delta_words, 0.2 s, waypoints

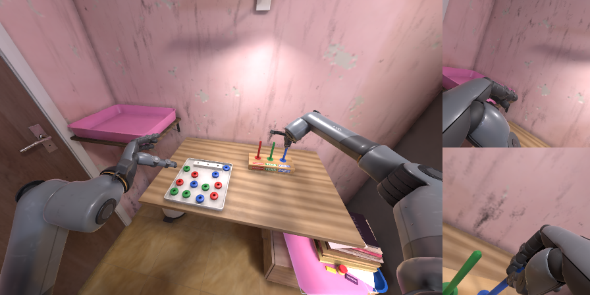R 354 451 657, 10 98 19, 47 -21 86, 0, tips 17 41 123, 24 51 123, 6 61 126, -14 43 56. L -178 269 362, 59 42 69, 63 30 -72, 96, tips 17 13 122, 29 -106 124, 6 -107 125, -18 -107 121. Camera 602, 0 58 82, 100 0 0

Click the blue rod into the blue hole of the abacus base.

R down 1 open 1t500498500i500502500m500502500r500499502 L right 0
